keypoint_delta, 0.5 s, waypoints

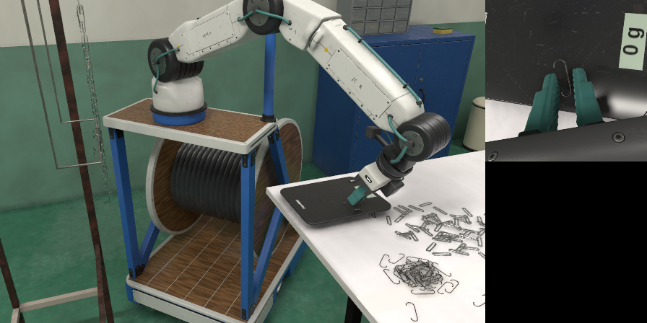R 262 488 834, -34 84 43, 79 0 62, 16. Camera 535, 0 43 90, 100 0 0

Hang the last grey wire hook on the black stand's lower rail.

R500515500
